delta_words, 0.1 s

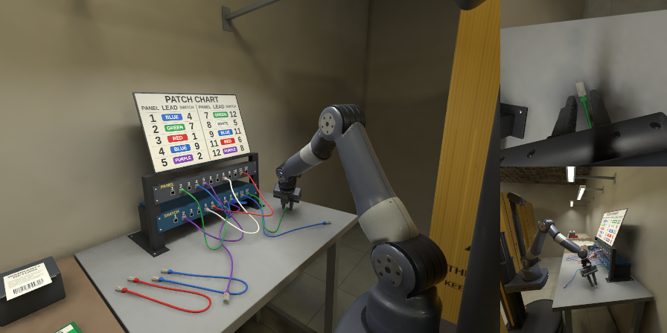R 152 431 1053, 8 86 51, 92 14 -37, 23. Base. Camera 1298, -1 22 97, 100 3 0

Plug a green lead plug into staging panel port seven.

R down 2 tipaway 0 close 23 B500500500
